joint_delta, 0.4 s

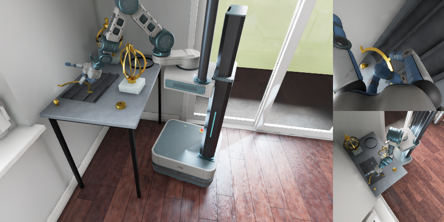R joints -29 -17 35 124 27 -14 -141, 627 301 839, 69 8 -72, -72 -6 -69, 84, tips 0 -126 136, 15 0 157, 0 -23 99, -16 0 157. Torso joints 568. Base. Camera -201 1129 1457, 26 -74 -62, -94 -34 2

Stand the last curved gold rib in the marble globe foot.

R424543435512568598742500i487500493m500500501r513500494
